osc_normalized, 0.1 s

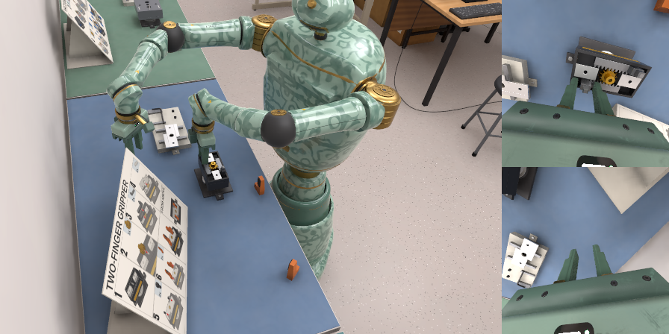R 597 -197 153, 0 1 -100, 91 41 0, 28. L 410 -106 86, 2 1 -100, 34 94 2, 28. Base. Camera 958 706 1040, -48 -51 -71, -77 63 7

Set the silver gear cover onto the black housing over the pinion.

[0.000, 0.000, 0.000, 0.000, 0.000, 0.000, 0.49, -0.001, -0.001, 0.033, 0.000, 0.000, 0.000, 0.49, 0.000, 0.000, 0.000]
